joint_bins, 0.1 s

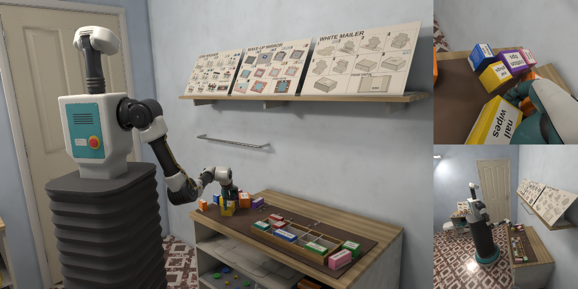R joints 5 17 87 19 -54 -4, 473 -335 59, 0 0 -100, 100 5 0, 86, tips 15 -4 125, 24 97 126, 7 97 126, -10 40 66, -22 39 59. Torso joints 460. Base. Camera -963 -774 699, 93 31 -21, 30 -95 -6

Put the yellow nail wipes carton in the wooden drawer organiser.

128 128 127 128 128 128 212 128 129 128 128 126 128 128 127 128 128 128 128 128 128 128 128 128 128 128
